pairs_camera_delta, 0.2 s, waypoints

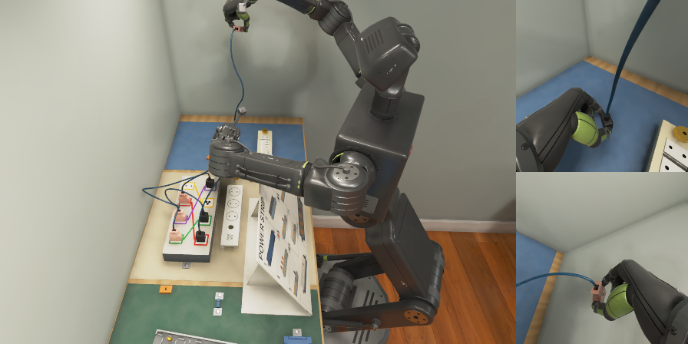R -65 -498 1248, 15 42 89, -90 -31 30, 17, tips 14 24 124, 15 67 125, 7 45 63, -10 44 56, -23 42 50. L -99 -119 1454, 39 31 87, 79 37 -49, 10, tips 15 -28 124, 15 -63 125, 7 -44 68, -9 -40 60, -21 -40 54. Base. Camera 1768, 1 -72 -70

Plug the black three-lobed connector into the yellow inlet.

R: position x=+0 y=+1 z=+0 grip=-15 thumb thumb_x=+2 thumb_y=+21 thumb_z=-6 index index_x=+4 index_y=-21 index_z=-7 middle middle_x=+0 middle_y=+0 middle_z=+0 ring ring_x=+0 ring_y=+0 ring_z=+0 little little_x=+0 little_y=+0 little_z=+0 | L: position x=+0 y=+0 z=-1 grip=-10 thumb thumb_x=+5 thumb_y=-38 thumb_z=-18 index index_x=+9 index_y=+38 index_z=-21 middle middle_x=+0 middle_y=+0 middle_z=-3 ring ring_x=-1 ring_y=-1 ring_z=-3 little little_x=+0 little_y=-1 little_z=-2 | base forward=+0 left=+0 turn_left=+0.0
